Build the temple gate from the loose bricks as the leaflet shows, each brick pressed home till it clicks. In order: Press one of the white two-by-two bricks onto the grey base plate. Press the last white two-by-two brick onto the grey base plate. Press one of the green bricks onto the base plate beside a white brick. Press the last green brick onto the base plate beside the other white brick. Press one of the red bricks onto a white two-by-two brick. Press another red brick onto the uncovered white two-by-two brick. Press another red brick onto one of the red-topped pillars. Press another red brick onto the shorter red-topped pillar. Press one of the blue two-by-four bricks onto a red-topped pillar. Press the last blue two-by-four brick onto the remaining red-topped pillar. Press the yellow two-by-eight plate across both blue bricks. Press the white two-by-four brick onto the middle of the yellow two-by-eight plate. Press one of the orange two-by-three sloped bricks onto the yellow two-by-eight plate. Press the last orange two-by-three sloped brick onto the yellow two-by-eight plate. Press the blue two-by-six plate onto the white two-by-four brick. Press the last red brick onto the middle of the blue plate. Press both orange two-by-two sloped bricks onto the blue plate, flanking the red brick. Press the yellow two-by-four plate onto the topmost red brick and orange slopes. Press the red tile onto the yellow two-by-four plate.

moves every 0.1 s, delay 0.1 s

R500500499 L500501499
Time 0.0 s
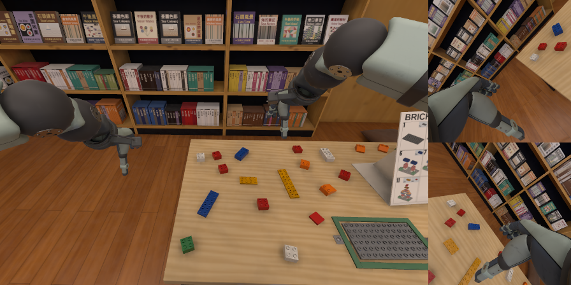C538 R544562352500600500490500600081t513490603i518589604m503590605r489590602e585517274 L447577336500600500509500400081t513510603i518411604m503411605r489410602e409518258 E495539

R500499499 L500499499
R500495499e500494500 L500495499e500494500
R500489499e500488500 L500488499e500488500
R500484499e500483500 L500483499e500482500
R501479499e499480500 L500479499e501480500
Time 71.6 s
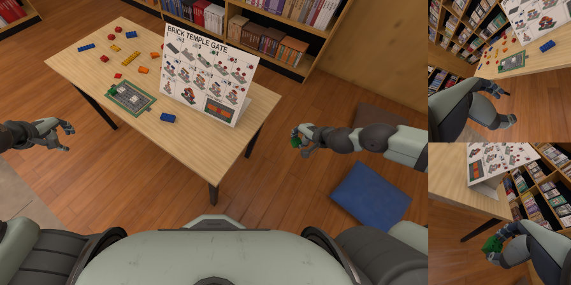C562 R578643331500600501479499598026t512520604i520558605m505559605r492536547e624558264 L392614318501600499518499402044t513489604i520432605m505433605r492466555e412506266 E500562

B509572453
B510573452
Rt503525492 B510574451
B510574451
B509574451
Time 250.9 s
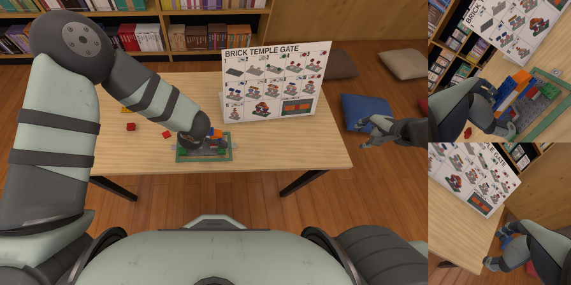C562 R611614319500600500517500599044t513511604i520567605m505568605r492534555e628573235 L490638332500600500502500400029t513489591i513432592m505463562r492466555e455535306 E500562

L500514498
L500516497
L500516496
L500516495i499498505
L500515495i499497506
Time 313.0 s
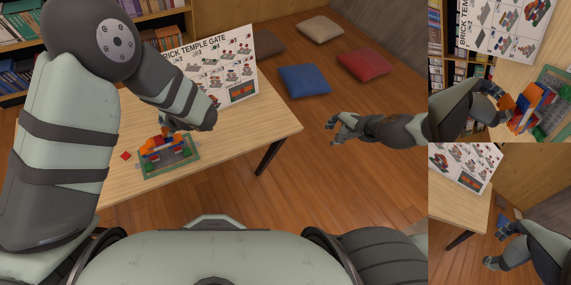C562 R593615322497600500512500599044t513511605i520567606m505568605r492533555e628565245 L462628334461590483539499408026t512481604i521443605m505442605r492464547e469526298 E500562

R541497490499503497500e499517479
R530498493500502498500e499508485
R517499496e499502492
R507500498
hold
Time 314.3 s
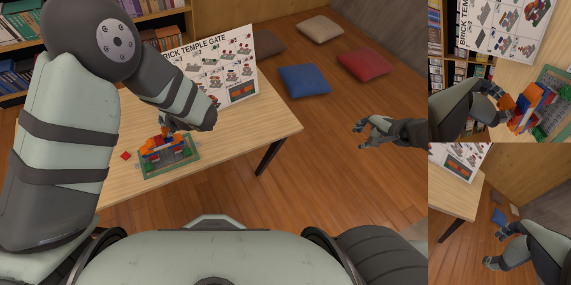C562 R610614319500600500516500599044t513511605i520567606m505568605r492533555e628574235 L462628334461590483539499408026t512481604i521443605m505442605r492464547e469526298 E500562

hold
L499502499500499500500t504473491i497514495
L499508499501498499500t504472490i497515495m499514494
L499514498501497499500e497513509
L498517498m500514494e494518512
L497516499500499500500e496515509
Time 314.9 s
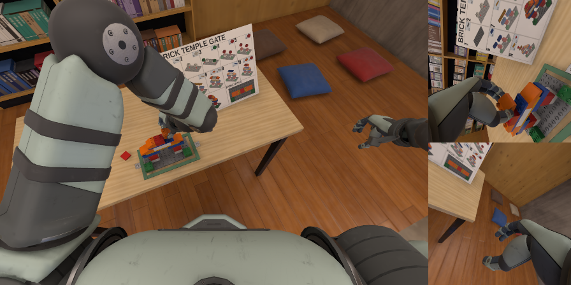C562 R610614319500600500516500599044t513511605i520567606m505568605r492533555e628574235 L462631333462591483541500409026t513481604i520442605m504443605r492464547e468528300 E500562

L497510499e498509505
L497505498e499503502
L498503498
L499503498
hold
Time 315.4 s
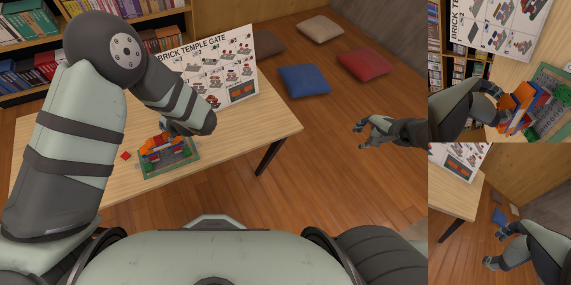C562 R610614319500600500516500599044t513511605i520567606m505568605r492533555e628574235 L461635333462591482542500409026t513481604i520443605m505443605r492464547e467533303 E500562

L499502498
L499502499
L498502500
L499502498
L500502497
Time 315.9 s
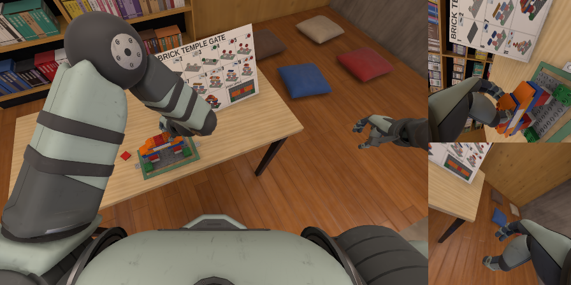C562 R610614319500600500516500599044t513511605i520567606m505568605r492533555e628574235 L461636333462591482542500409026t513481604i520443605m505443605r492464547e467533303 E500562

L499502499
L498502501
L498502500
L499503498
Lt502471490m499513495
L499505499
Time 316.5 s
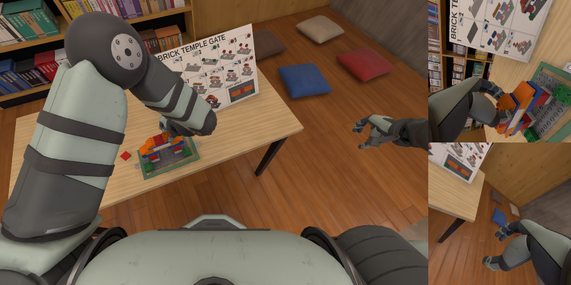C562 R610614319500600500516500599044t513511605i520567606m505568605r492533555e628574235 L461636333462591482542500409026t513481604i520443605m505443605r492464547e467533303 E500562

L499506499
L499507498
L499509498
L499509498
L499509498
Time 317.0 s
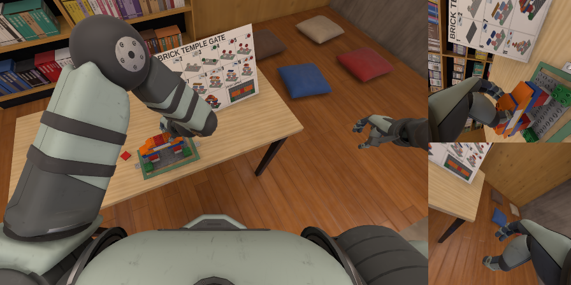C562 R610614319500600500516500599044t513511605i520567606m505568605r492533555e628574236 L461637333462591483542500409026t511481604i519443605m505442605r492464547e468534304 E500562

hold
L498509498
hold
L498507498
L498504498
hold
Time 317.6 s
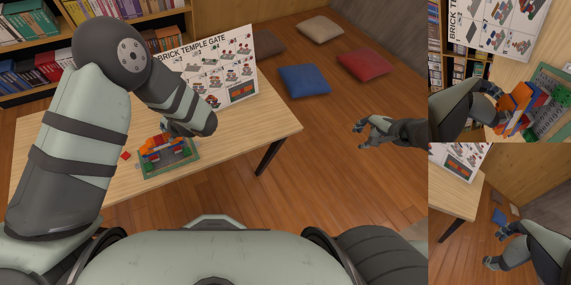C561 R610614319500600500516500599044t513511605i520567606m505568605r492533555e627574236 L461637334462591483542500409026t511481604i519443605m505443605r492464547e468535304 E500562

hold
R499500499
hold
Lt503479494i499510497m500510496
L499504498t501494499i500503499m500503499
L499503498t500501500i500499500m500499500
hold
L499502498t500501500i500499500
L499500498m500499500
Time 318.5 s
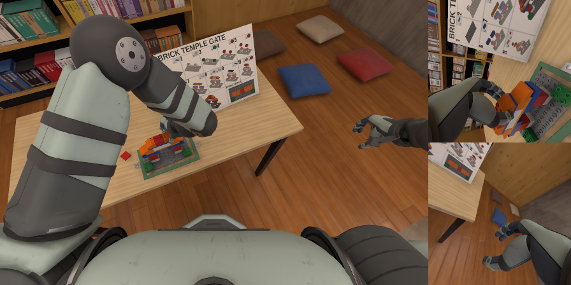C562 R610614319500600500516500599044t513511605i520567606m505568605r492533555e628574235 L461637333462591482542500409029t511483604i519441605m505441605r492464547e468534304 E500562

L499497499t500503500i500497500m500497500
L499488499t501507500i500493500m500492500r500501503
L495479500t501507500i500492500m500492500r500501504
L482475500501500499500t501504500i500495500m500495500r500501505
L468478501501500497500t501501500r500501505
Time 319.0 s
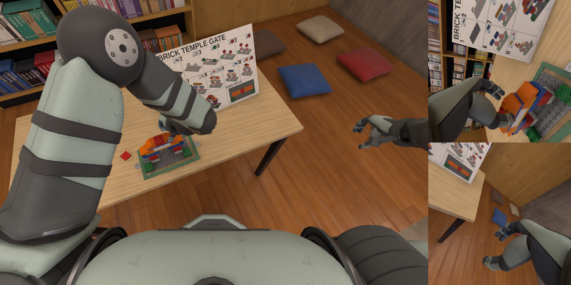C562 R610614319500600500516500599044t513511605i520567606m505568605r492533555e628574235 L460632333462591482542500409041t512488604i519435605m505434605r492465550e466530302 E500562

L456492502502500496500r500501504
L450506502502500495500m501500500
L448513502502501494500e447502502
L448515502503501494500r500500501e443505499
L448516501503501494500
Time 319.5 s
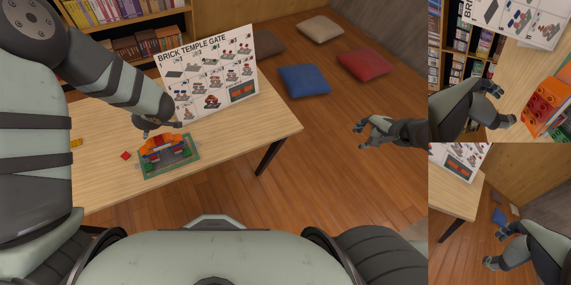C562 R610614319500600500516500599044t513511605i520567606m505568605r492533555e628574235 L438629335469594486541499409044t512490604i519433605m505432605r492466555e444523300 E500562

L448515502503501494500
L449515503503500494500
L449516502503500494500
L449515502503501494500
L449515502503501494500
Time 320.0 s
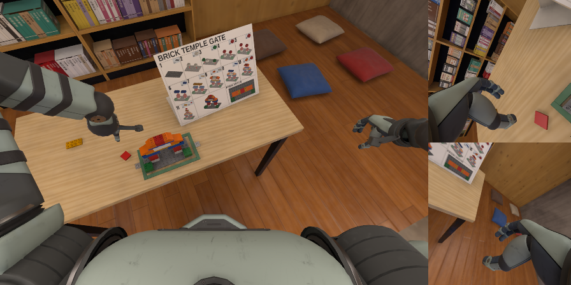C562 R610614319500600500516500599044t513511605i520567606m505568605r492533555e628574235 L411637337480597491541500409044t512490604i519433605m506432605r492466556e414528294 E500562

L449515502502501494500
L449515503502501494500
L449515503503501494500
L449516502503501494500e473523479
L449516502503501494500e477525482
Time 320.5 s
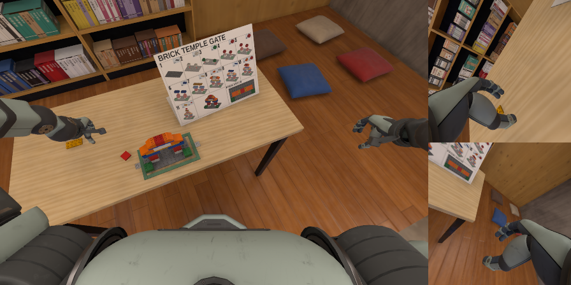C562 R610614319500600500516500599044t513511605i520567606m505568605r492533555e628574235 L387644339490599495539499408044t512490604i519433605m506432605r492466556e394537281 E500562

L449515503503500494500
L452515503503500495500
L457515502502501497500
L469515501
L482512501
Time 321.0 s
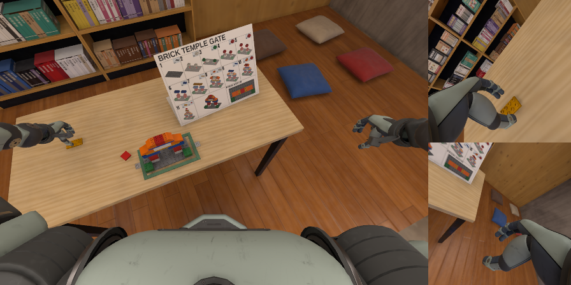C562 R610614319500600500516500599044t513511605i520567606m505568605r492533555e628574235 L358653341500600499538499407044t512490604i519433605m506432605r492466556e385552276 E500562

L493507500
hold
L500500500
hold
hold
hold
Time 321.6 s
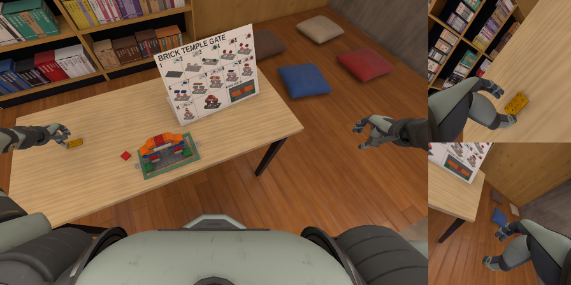C562 R610614319500600500516500599044t513511605i520567606m505568605r492533555e628574235 L353656342500600500537500407044t512490604i519433605m506432605r492466556e385556277 E500562

hold
hold
L501500500
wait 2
L500501499
Li500498500m500501500
Lt500505501i499492501m499510496
Lt500513501i496487501m498522483
Lt500518499i495482499m499527468
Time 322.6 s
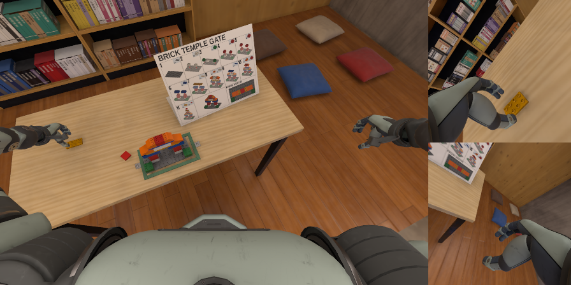C562 R610614319500600500516500599044t513511605i520567606m505568605r492533555e628574235 L354656342500600500537500407045t512490604i519430605m505435604r492466556e385556277 E500562

Lt501516498i495487498m501521466
Li496492498m501509475
Lt500505499
Lm500501495
Lm500500498
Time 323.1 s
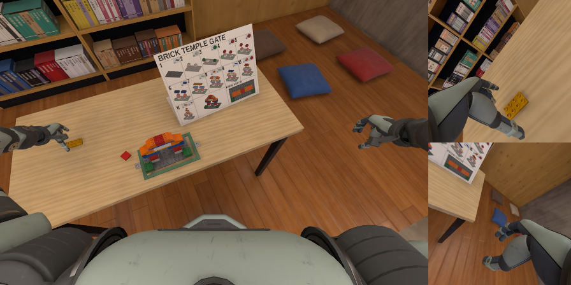C562 R610614319500600500516500599044t513511605i520567606m505568605r492533555e628574235 L354656342500600500537500407061t513510603i513411604m505463565r492466556e385556277 E500562

L500503500t500496501i500503501
L500507501t500493501i500506501
L500510501t500491499i500509498
L499511501t500490494i500510493
L499510501t500489489i500510489
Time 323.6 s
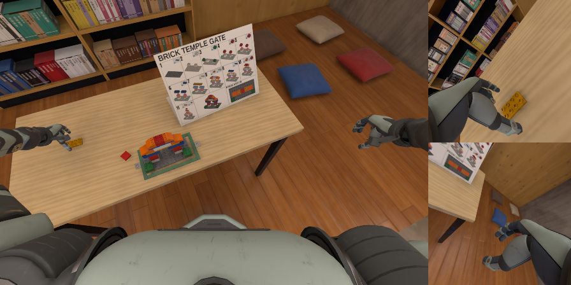C562 R610614319500600500516500599044t513511605i520567606m505568605r492533555e628574235 L353659342500600500538499407048t513502604i512420604m505463563r492466556e386558278 E500562

L500510501t500489488i500510489
L499510500t500493496i500502499
L499511499t500491499i501508498m500500498r500500498
L500511499t500499498i501501498m501500500r500499500
L500511500t500500499i500501499r500499500
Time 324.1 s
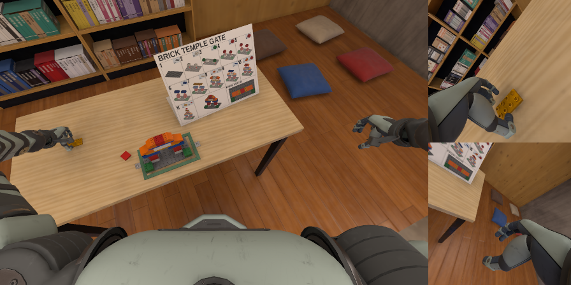C562 R610614319500600500516500599044t513511605i520567606m505568605r492533555e628574235 L353664343500600499537499407028t513488594i513433595m505463562r492466555e387564280 E500562

L500510500t500494499i500505499m500500499r500500499
L500510499t500500498i500500498m499500500r500500501
L500508499t500497499i501503498m499500499r500501500
L500504499t500504498i500497499m500500501r500500501
hold
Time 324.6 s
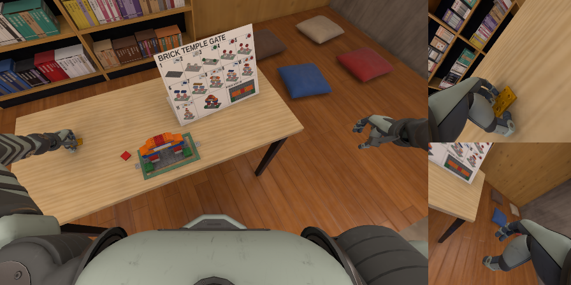C562 R610614319500600500516500599044t513511605i520567606m505568605r492533555e628574235 L353669343500600500537499407025t513486591i514435592m505463562r492466555e388568282 E500562

hold
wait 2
Lt500498500i500502500
Lt500495500i500505500
hold
Lt501496500i501505500
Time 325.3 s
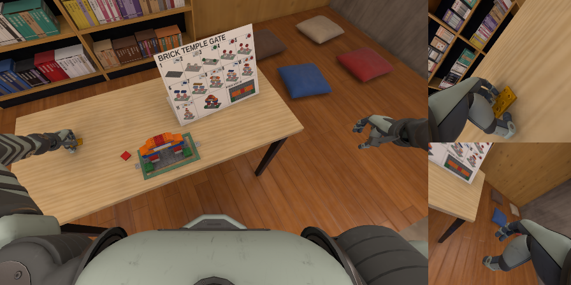C562 R610614319500600500516500599044t513511605i520567606m505568605r492533555e628574235 L353669343500600500537500407026t513487591i513435592m505463562r492466555e388568282 E500562

Li501505500
Li501505500
Lt500498500i500505500
Lt500497500i500505500
L500501500t499500500i500502499
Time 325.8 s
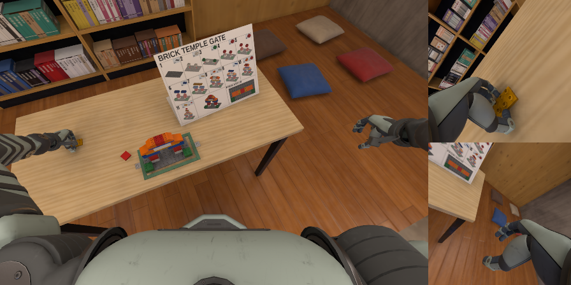C562 R610614319500600500516500599044t513511605i520567606m505568605r492533555e628574235 L353669343500600500537500407018t514483591i514442592m505463562r492466555e388568282 E500562

L500502499t500497499i501504498m500500498r500500498
Lt500496498i501504497m500500497
L500502499t500495499i501506498r500500497
Lt500495499m500500497
L500502500m500500497r500500498
Lr500500498
